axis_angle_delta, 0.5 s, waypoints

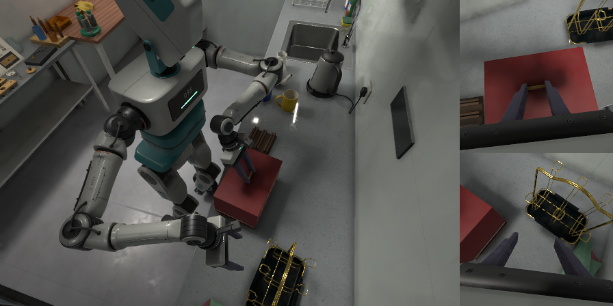R 527 -330 163, 37 22 -90, 50 -87 -1, 86. L 429 -57 163, 42 2 -91, 4 -100 0, 41. Base. Camera 611 -519 1000, -29 50 -81, 87 48 -1

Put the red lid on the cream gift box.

right position: 0.0 0.0 0.0
left position: 0.0 0.0 -2.3; rotation: -0.41 -0.71 -0.57 0.1; gripper: 3.1
